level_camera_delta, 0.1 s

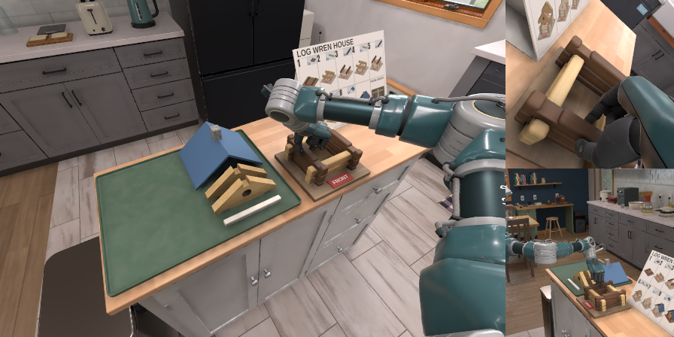R 154 449 498, 0 100 0, 88 0 47, 10, tips 14 30 124, 15 65 125, 7 45 63, -10 43 56, -22 42 51. Base. Head -18 46. Camera 1451, 0 73 69, 100 0 0

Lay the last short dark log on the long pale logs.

R500491499500499500502t500498500i500502500m500500500r500499500l500500500 B500500500 E500500
